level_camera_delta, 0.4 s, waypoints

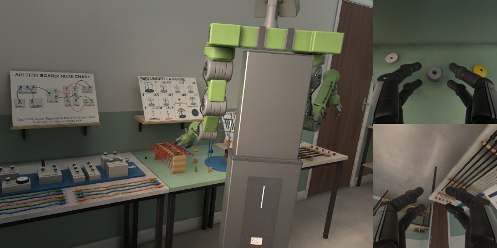R 862 261 1662, 31 88 35, -84 9 53, 39, tips 18 -28 147, 18 27 146, -18 27 146, -18 -27 146. L 10 576 1891, -33 65 69, 90 -1 44, 50, tips 19 33 147, 18 -33 147, -18 -33 147, -18 33 147. Base. Camera 639, 2 22 98, 100 -7 0

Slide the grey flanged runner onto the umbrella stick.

R500500499t500500500i500501501m500501501r500499501 L487519528498501501500t500500500i500500500m500500500r500500500 B500500500
